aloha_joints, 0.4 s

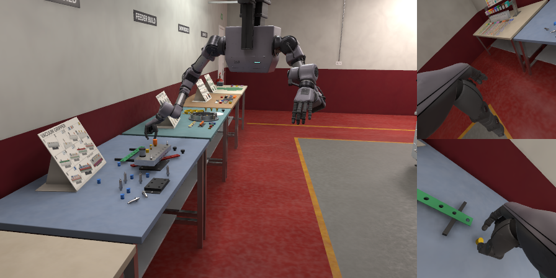R joints -43 44 94 -4 -58 116, 169 -611 72, 0 0 -100, 10 -99 0, 16, tips 15 25 124, 22 68 126, 5 44 74, -11 40 66, -27 38 60. L joints 10 30 120 26 -90 14, 497 375 335, 0 0 -100, -100 0 0, 96, tips 15 12 123, 26 -105 124, 5 -106 125, -16 -106 122, -40 -102 103. Torso joints 689. Base. Camera 2029 629 615, -89 -40 -24, -41 91 1
[0.176, 0.517, 2.094, 0.458, -1.565, 0.250, 1.00, 0.015, 0.012, 0.123, 0.026, -0.105, 0.124, 0.005, -0.106, 0.125, -0.016, -0.106, 0.122, -0.040, -0.102, 0.103, -0.759, 0.763, 1.643, -0.073, -1.006, 2.023, 0.17, 0.015, 0.025, 0.124, 0.022, 0.068, 0.126, 0.005, 0.044, 0.074, -0.011, 0.040, 0.066, -0.027, 0.038, 0.060, 0.689, 0.000, 0.000, 0.000]

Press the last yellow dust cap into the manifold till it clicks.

[0.176, 0.516, 2.094, 0.455, -1.566, 0.249, 1.00, 0.015, 0.012, 0.123, 0.026, -0.105, 0.124, 0.005, -0.106, 0.125, -0.016, -0.106, 0.122, -0.040, -0.102, 0.103, -0.766, 0.735, 1.532, -0.104, -0.901, 2.054, 0.17, 0.015, 0.025, 0.124, 0.022, 0.069, 0.126, 0.005, 0.043, 0.073, -0.011, 0.040, 0.066, -0.027, 0.038, 0.059, 0.689, 0.000, 0.000, 0.000]
